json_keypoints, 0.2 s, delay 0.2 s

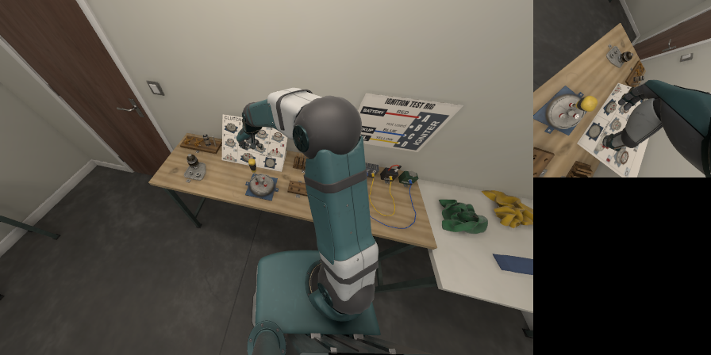R 599 244 354, 23 -40 -89, 40 87 -29, 65, tips 15 7 125, 24 88 125, 6 87 125. Base. Head 1 54. Camera 13 174 925, 59 1 -81, 2 -100 0
{"arm": {"points": [571.5, 291.7, 460.8, 581.9, 206.5, 366.7, 615.9, 280.9, 341.9], "thumb": [15.2, 6.9, 124.5], "index": [23.8, 87.6, 125.5], "middle": [6.4, 87.1, 125.3]}, "base": [0.0, 0.0, 0.000], "head": [0.017, 0.943]}

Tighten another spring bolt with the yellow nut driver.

{"arm": {"points": [596.2, 254.5, 472.6, 562.4, 220.0, 354.6, 636.1, 264.4, 351.9], "thumb": [15.3, 6.6, 124.5], "index": [23.8, 87.9, 125.5], "middle": [6.4, 86.5, 125.3]}, "base": [-0.2, 0.0, 0.000], "head": [0.015, 0.941]}
